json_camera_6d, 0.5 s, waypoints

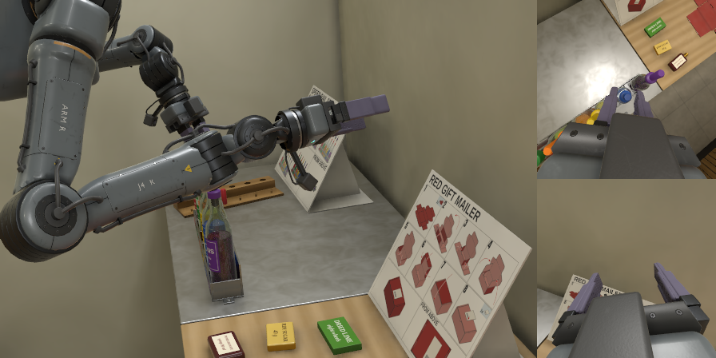R 166 -109 1292, 93 -22 29, 25 -20 -95, 94. L -137 -60 1720, 51 86 -3, -56 31 -76, 32. Base. Camera 788, -9 -94 -32
{"right": {"position": [0.166, -0.109, 1.292], "rotation": [-0.266, -0.955, 0.129, 0.249, -0.197, -0.948], "gripper": 0.094}, "left": {"position": [-0.137, -0.060, 1.720], "rotation": [0.648, -0.407, -0.644, -0.565, 0.310, -0.765], "gripper": 0.032}, "base": [0.000, 0.000, 0.000]}

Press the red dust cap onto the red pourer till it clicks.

{"right": {"position": [0.166, -0.109, 1.292], "rotation": [-0.266, -0.955, 0.128, 0.249, -0.197, -0.948], "gripper": 0.094}, "left": {"position": [-0.141, -0.105, 1.811], "rotation": [0.739, -0.466, -0.487, -0.368, 0.326, -0.871], "gripper": 0.032}, "base": [0.000, 0.000, 0.000]}
